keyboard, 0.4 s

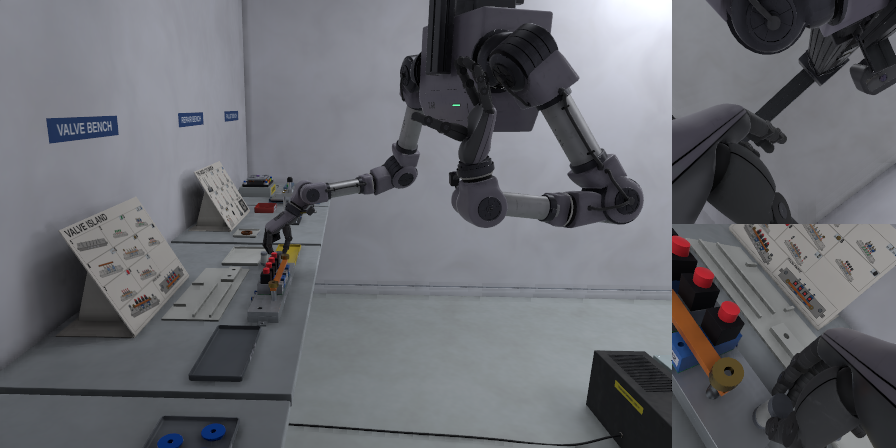R -186 473 1511, 2 100 0, -94 2 -35, 17, tips 14 30 124, 22 63 126, 5 61 125, -12 41 57, -27 39 53. L 183 -28 872, -78 -62 -4, -62 78 -4, 96, tips 15 12 123, 26 -105 124, 5 -106 125, -16 -106 122, -40 -102 103. Base. Camera 545, 0 24 97, 100 -1 0

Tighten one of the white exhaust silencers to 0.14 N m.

R> e41 x15 index 0 -1 0 ring 0 1 -1 little 0 1 -1
